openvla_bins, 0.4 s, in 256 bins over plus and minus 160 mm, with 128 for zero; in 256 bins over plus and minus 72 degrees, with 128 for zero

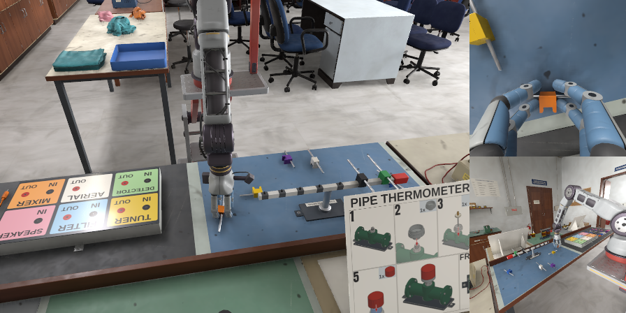R -33 157 986, 3 81 58, -8 58 -81, 17, tips 18 -17 146, 18 16 146, -18 21 147, -18 -21 147. Base. Camera 681, 0 -81 -59

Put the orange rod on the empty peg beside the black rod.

140 121 124 128 139 96 40 128 128 128 128 128 128 128 126 128 128 130 128 128 128 128
